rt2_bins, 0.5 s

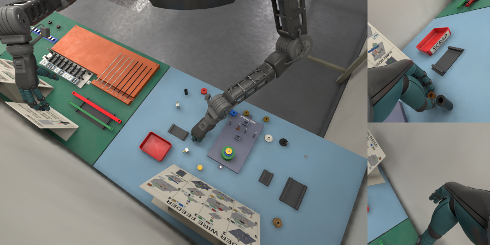R 405 -467 411, 0 0 -100, 100 0 0, 96, tips 15 -12 123, 21 106 124, 4 106 125, -13 107 122. L 399 25 15, 1 1 -100, -65 76 0, 16, tips 15 -30 125, 24 -62 126, 6 -61 125, -10 -40 66. Base. Camera 751 64 974, -40 -12 -91, -6 99 -10

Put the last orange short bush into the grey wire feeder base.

0 128 128 128 128 128 128 0 128 128 128 128 128 128 128 128 128 128 128 128 128 128 128 128 128 128 255 128 125 127 128 132 128 128 133 128 128 128 128 128 128 128
